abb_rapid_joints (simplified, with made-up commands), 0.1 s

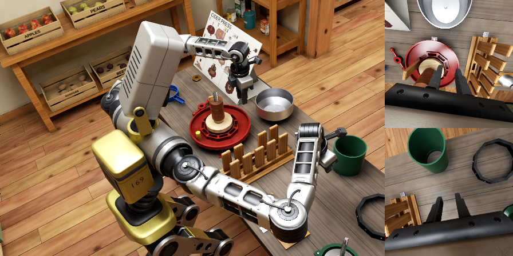R joints 104 79 -101 112 -100 77 44, 447 -380 151, 34 -5 -94, -17 -99 -1, 30. L joints 107 13 -97 81 -73 91 49, 463 16 206, -1 0 -100, -30 -95 0, 30. Torso joints 349. Base. Camera -253 -817 1139, 36 63 -69, 78 -61 -16
T_ROB_R: MoveAbsJ [104.4,79.0,-101.2,112.4,-99.8,76.8,44.1], v10, fine, tool0;
T_ROB_R: g_MoveTo 30.0;
T_ROB_L: MoveAbsJ [107.5,13.3,-96.8,80.7,-72.6,90.5,48.9], v10, fine, tool0;
T_ROB_L: g_MoveTo 29.9;
Set_torso [348.6];
Set_base [0.0,0.0,0.0];

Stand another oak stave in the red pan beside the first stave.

T_ROB_L: MoveAbsJ [106.0,5.1,-97.2,75.9,-73.5,88.4,55.6], v400, fine, tool0;
Set_base [-0.1,0.0,0.0];
